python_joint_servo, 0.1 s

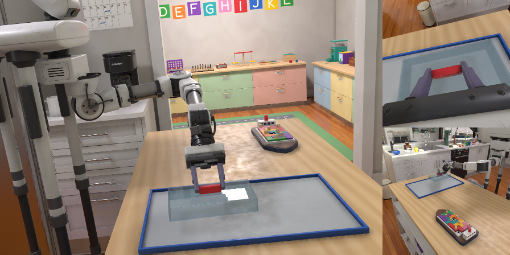R joints -24 95 99 111 89 30 0, 651 -411 101, 5 -76 -64, -100 -6 -1, 60. Torso joints 621. Base. Camera 639 -1359 525, -2 97 -26, 100 0 -9
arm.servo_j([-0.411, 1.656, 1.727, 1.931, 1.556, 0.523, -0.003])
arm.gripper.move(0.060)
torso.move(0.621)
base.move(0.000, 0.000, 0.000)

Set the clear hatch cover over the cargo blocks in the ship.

arm.servo_j([-0.413, 1.658, 1.722, 1.933, 1.552, 0.525, -0.003])
arm.gripper.move(0.050)
